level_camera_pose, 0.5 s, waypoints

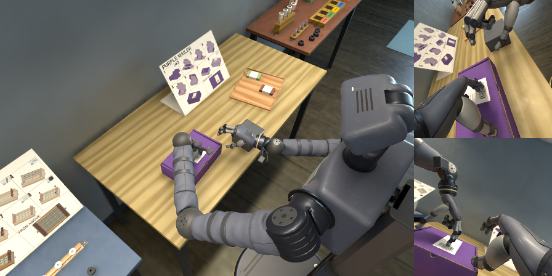R 74 1004 797, -78 59 20, -49 -79 37, 60, tips 15 9 125, 24 84 125, 6 84 125, -10 40 67, -21 40 60. L -57 1056 721, -6 98 -17, -33 -18 -93, 90, tips 15 5 124, 24 -99 125, 6 -100 126, -10 -40 66, -21 -39 60. Base. Camera 1161, 0 78 63, 100 0 0
R518751449422559520451421537060t500500500i500500500m500500500r500500500l500500500 L486764430494598483467482407090t500500500i500500500m500500500r500500500l500500500 B500500500

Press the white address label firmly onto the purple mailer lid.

Rl500500499 L488768429494598483467482407090t500500501i500499500r500499499l500500499
